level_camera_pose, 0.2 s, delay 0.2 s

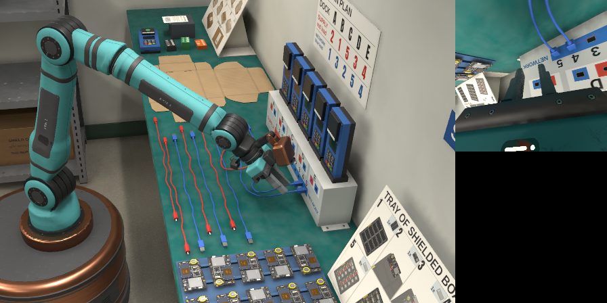R 193 1007 1278, 71 67 -20, 27 0 96, 27. Base. Camera 1098, 2 57 82, 100 -3 0
R548752569571567480527500596027 B500500500

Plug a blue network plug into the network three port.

R541753562562567460554500584027
